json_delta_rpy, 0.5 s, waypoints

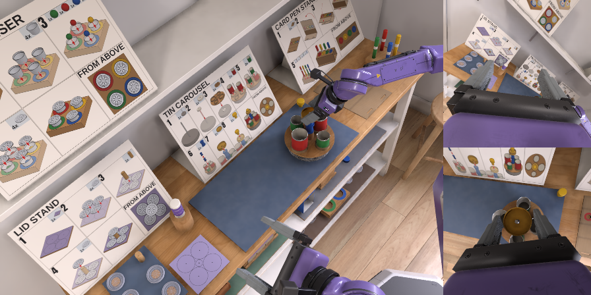R 460 -422 181, 56 -14 -81, -24 -97 0, 66. L 518 183 478, 83 -49 -26, -35 -83 44, 94. Camera 423 466 1173, 24 -57 -79, -97 -20 -15

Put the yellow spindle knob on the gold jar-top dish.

{"right": {"position": {"x": 13.9, "y": -53.9, "z": 36.2}, "rotation": {"roll": 1.6, "pitch": 10.4, "yaw": 4.0}, "grip": 0.64}, "left": {"position": {"x": 0.0, "y": 0.0, "z": -0.1}, "rotation": {"roll": 0.0, "pitch": 0.0, "yaw": 0.1}}}
